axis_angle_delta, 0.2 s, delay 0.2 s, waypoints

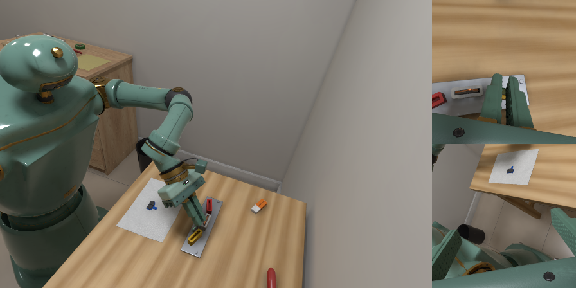R 310 -275 266, 43 65 -63, 51 -75 -42, 110. L 686 -65 82, 63 -21 -75, -31 -95 1, 7. Camera 791 -443 626, -19 78 -60, 94 32 12

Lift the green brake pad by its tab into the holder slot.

right position: 0.0 0.0 0.0
left position: -0.3 4.1 2.0; rotation: 0.03 -0.02 1.00 15.6; gripper: 0.0
